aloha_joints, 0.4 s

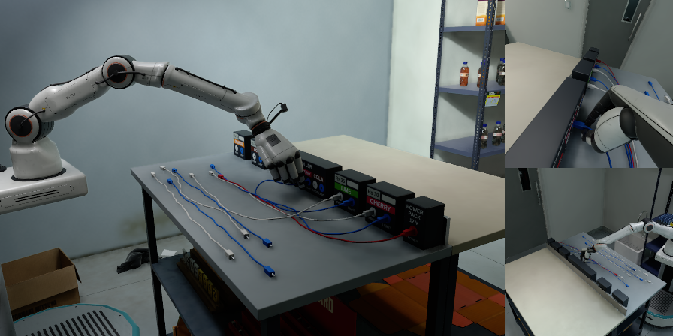R joints 38 58 55 -52 47 88, 705 -589 41, 37 -6 -93, -26 -96 -4, 0, tips 21 56 175, 23 82 178, 9 64 96, -14 59 84, -30 57 77. Torso joints 528. Base. Camera -211 -1603 492, 56 78 -28, 80 -60 -4
[0.660, 1.018, 0.965, -0.905, 0.819, 1.535, 0.00, 0.021, 0.056, 0.175, 0.023, 0.082, 0.178, 0.009, 0.064, 0.096, -0.014, 0.059, 0.084, -0.030, 0.057, 0.077, 0.528, 0.000, 0.000, 0.000]

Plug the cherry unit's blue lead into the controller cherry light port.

[0.652, 1.007, 0.950, -0.886, 0.832, 1.502, 0.06, 0.022, 0.046, 0.176, 0.022, 0.087, 0.178, 0.008, 0.064, 0.102, -0.014, 0.058, 0.091, -0.030, 0.055, 0.084, 0.528, 0.000, 0.000, 0.000]
